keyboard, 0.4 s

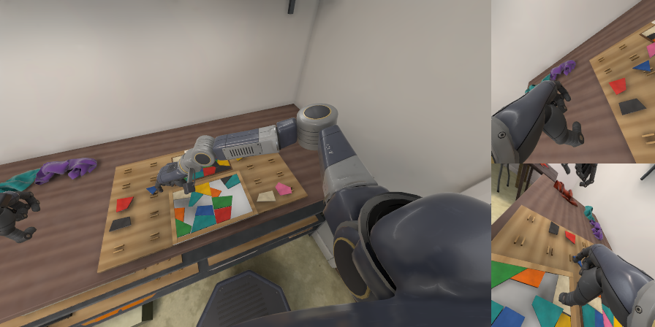R -259 513 310, -17 99 0, -99 -17 -2, 49, tips 15 3 124, 15 91 125, 6 44 74, -10 41 66, -21 39 60. L -526 410 159, 0 100 0, 51 0 -86, 31, tips 16 -15 107, 16 -78 108, 6 -44 74, -10 -40 66, -21 -39 59. Base. Camera 1420, 0 76 65, 100 0 0

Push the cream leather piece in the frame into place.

R> a1 f1 x1
